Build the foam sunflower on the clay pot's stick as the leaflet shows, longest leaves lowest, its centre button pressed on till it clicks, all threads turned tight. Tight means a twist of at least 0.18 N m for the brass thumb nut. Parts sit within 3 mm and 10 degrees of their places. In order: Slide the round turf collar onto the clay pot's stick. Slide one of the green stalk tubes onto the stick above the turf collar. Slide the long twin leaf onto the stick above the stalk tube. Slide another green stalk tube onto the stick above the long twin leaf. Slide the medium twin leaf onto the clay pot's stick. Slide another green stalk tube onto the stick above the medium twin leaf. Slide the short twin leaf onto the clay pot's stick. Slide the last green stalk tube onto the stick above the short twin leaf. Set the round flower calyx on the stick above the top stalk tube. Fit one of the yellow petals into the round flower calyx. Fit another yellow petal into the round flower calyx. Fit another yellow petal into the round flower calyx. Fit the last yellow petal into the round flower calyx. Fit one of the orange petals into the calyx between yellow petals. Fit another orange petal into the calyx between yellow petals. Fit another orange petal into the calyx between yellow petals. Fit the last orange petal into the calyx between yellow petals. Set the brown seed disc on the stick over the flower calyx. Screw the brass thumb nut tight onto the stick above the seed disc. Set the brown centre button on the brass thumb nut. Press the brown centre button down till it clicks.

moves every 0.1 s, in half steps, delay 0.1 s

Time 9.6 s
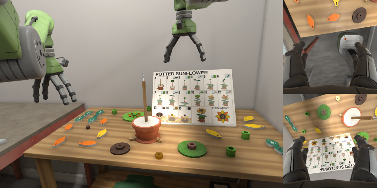C515 R540511428500600500408500539126t518426647i518574647m482574647r482426647e536465352 L415537398500600500592500461126t518574647i518426647m482426647r482574647e439497328

R501498496 L502498498
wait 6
B501502500
B503510500
B507521500
B511534501
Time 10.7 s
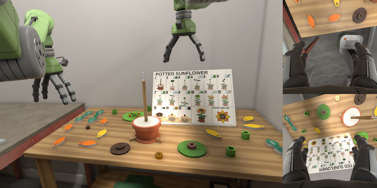C515 R539511429500600500408500539126t518426647i518574647m482574647r482426647e535465353 L414537399500600500592500461126t518574647i518426647m482426647r482574647e438497329

B514543501
L489506506 B516551501
B518554501
B518555501
